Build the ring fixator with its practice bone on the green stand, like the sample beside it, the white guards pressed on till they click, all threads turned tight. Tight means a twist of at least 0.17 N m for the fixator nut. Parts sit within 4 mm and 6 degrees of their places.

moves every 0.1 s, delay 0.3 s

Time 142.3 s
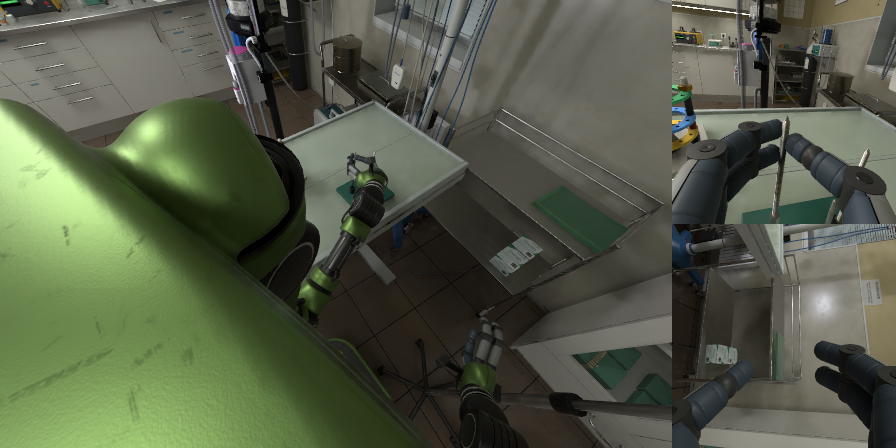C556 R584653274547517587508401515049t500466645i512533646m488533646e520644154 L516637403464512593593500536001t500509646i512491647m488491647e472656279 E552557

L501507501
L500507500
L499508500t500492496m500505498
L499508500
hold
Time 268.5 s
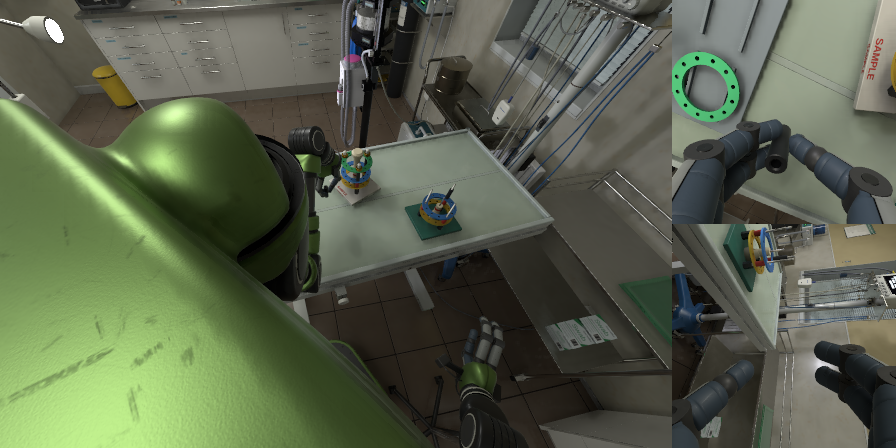C556 R584653274547517587508401515049t500466645i512533646m488533646e520644153 L498657387494600497585507553004t500511645i512491647m488489646e478652311 E552557

L566491491500515499500
L566492491500515499500
L566492491501515499500
L565492491501515499500
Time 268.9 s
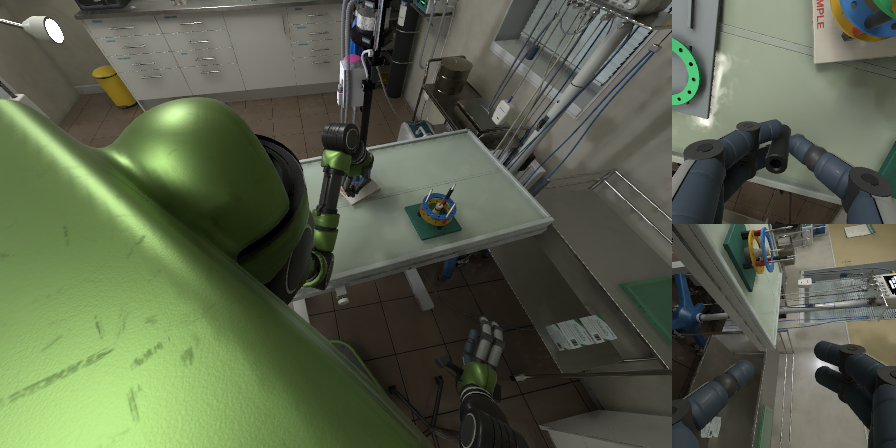C556 R584653274547517587508401515049t500466645i512533646m488533646e520644153 L521654384493600498593507537004t500511645i512491647m488489646e485650314 E552557

L565492491501515499500
L565493491500515499500
L566494491500515499500
L566494491500515499500
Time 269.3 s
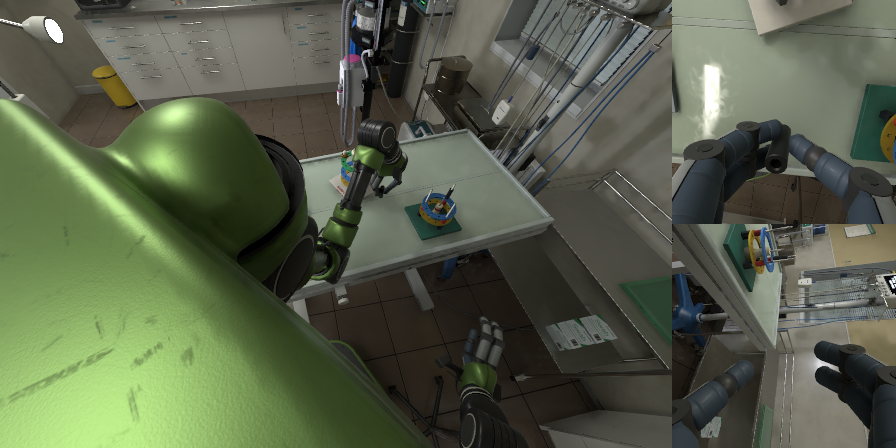C556 R584653274547517587508401515049t500466645i512533646m488533646e520644153 L541652382493600500598506521004t500511645i512491647m488489646e493647317 E552557

L566494491500514499500
L565494490500514499500
L565495491501515499500
L563496491501515499500
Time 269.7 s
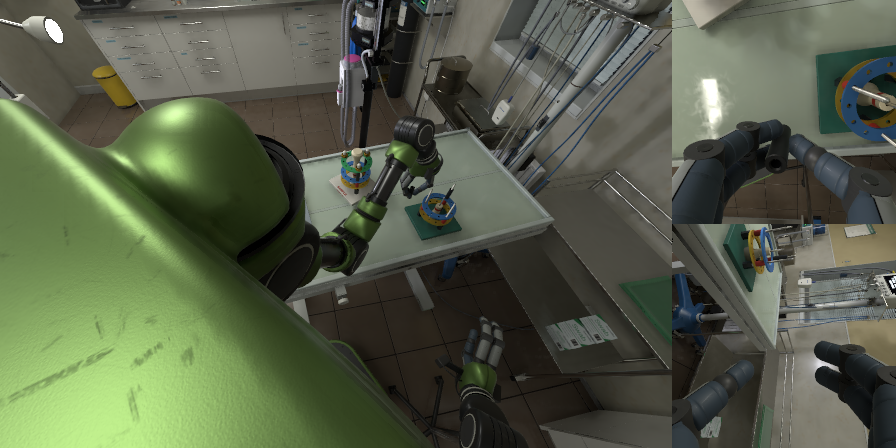C556 R584653274547517587508401515049t500466645i512533646m488533646e519644153 L568650378494600501600506501004t500511645i512491647m488489646e507641322 E552557

L560497492501514499500
L549497493500511499500
L537498494500508499500
L521498496
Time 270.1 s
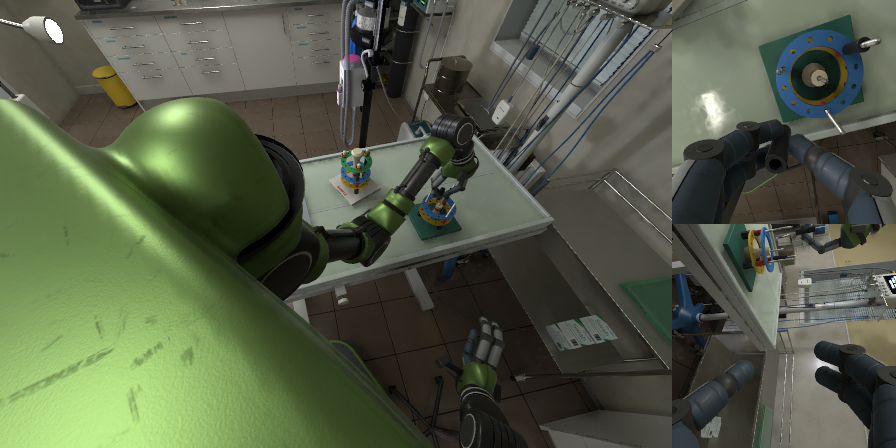C556 R583653274547517587509401515049t500466645i512533646m488533646e519644153 L590649375494600503598506483004t500511645i512491647m488489646e520632325 E552557

hold
hold
hold
hold
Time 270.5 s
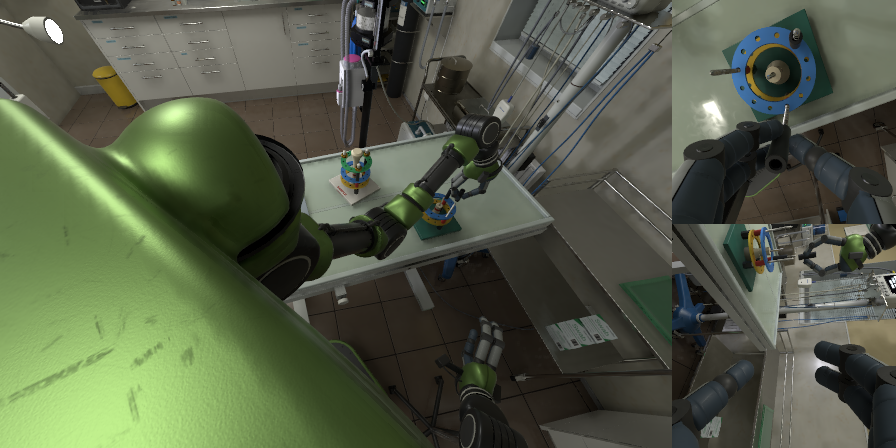C556 R583653273547517587509401515049t500466645i512533646m488533646e519644153 L600648374495600503597506476004t500511645i512491647m488489646e526627326 E552557

hold
L499500500500501500500
L499502500500501501500t500496499m500504499
L498505500499501504500
L498509500499500505500
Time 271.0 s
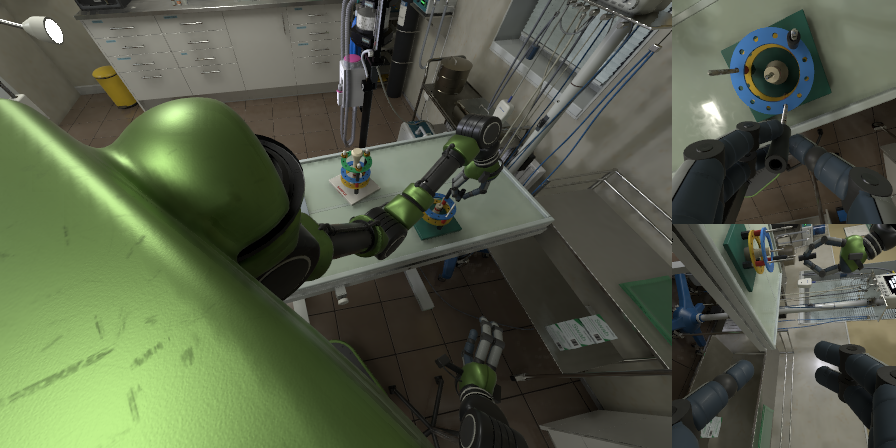C556 R583653274547517587509401515049t500466645i512533646m488533646e519644153 L600648374495600503597506476004t500511645i512491647m488489646e526628326 E552557

L499511500
L500515500
L500519499
L499528499
